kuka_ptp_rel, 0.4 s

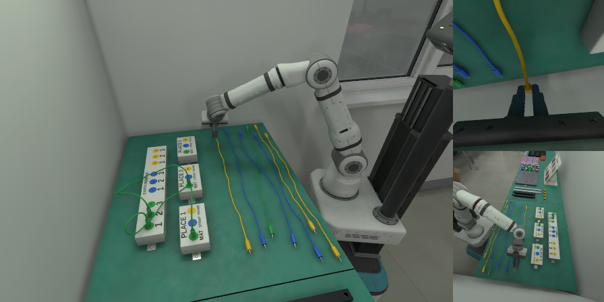R joints -1 23 95 -50 61 -75, 637 -144 872, 18 -67 -72, 98 21 5, 12. Torso joints 247. Base. Camera 471 822 1424, 9 -81 -59, -99 -10 -1

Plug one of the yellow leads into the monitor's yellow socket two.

PTP_REL {A1 0.22, A2 0.89, A3 -14.53, A4 14.08, A5 8.20, A6 -1.20}
GRIP(0.0)
